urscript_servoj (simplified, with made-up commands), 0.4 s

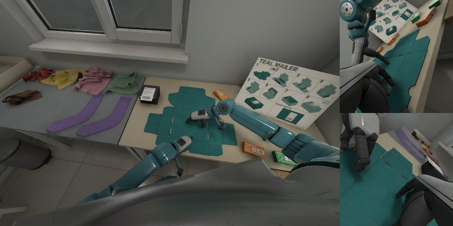R joints 18 47 -34 98 69 -53 -41, 408 -233 16, 0 0 -100, 49 87 0, 53, tips 15 0 124, 15 92 125, 6 44 74. L joints 14 4 -63 97 3 -52 9, 294 -135 5, 8 -13 -99, -53 83 -16, 36, tips 17 -11 110, 15 -80 111, 6 -44 74. Torso joints 352. Base. Head -13 56. Camera 119 -14 617, 55 -12 -82, -22 -98 0
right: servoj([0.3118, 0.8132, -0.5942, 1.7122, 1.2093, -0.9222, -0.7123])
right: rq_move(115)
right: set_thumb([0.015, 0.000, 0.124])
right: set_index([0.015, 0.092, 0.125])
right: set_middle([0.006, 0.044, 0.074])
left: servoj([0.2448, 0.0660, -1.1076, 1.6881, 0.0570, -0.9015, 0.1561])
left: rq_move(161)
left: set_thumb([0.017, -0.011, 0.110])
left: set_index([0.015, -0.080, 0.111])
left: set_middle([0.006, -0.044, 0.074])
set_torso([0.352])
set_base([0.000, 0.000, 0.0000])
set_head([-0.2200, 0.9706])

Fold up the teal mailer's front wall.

right: servoj([0.3042, 0.7956, -0.6029, 1.6678, 1.2137, -0.8993, -0.7511])
right: rq_move(153)
right: set_thumb([0.012, 0.009, 0.125])
right: set_index([0.013, 0.096, 0.124])
left: servoj([0.2606, 0.0556, -1.1044, 1.6736, 0.0687, -0.8987, 0.1503])
left: rq_move(203)
left: set_thumb([0.013, -0.016, 0.108])
left: set_index([0.015, -0.081, 0.111])
left: set_middle([0.006, -0.044, 0.075])
set_torso([0.351])
set_base([0.000, 0.000, -0.0001])
